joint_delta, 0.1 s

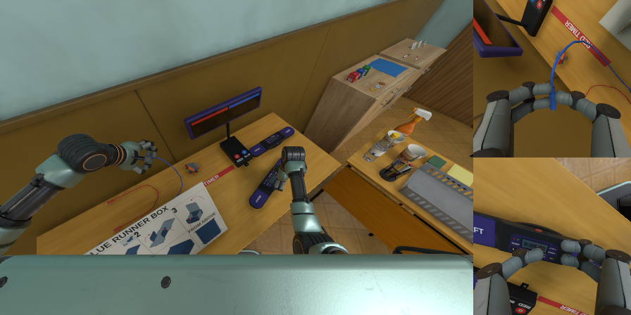R joints 10 -4 89 -2 -99 -161, 475 -208 88, 0 2 -100, -95 32 0, 24, tips 0 -21 129, 12 20 131, -12 20 131. L joints -8 64 133 51 -71 25, 468 320 319, 53 -14 -83, -81 21 -55, 4, tips 0 12 129, 12 -9 130, -12 -9 131. Torso joints 819. Base. Head 0 55. Camera 125 1 810, 57 0 -82, 0 -100 0

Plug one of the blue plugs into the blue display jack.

R500500500500500500501t500500500i500500500m500500500 L500456510473592436496t500493496i500506497m500507497 B500500500
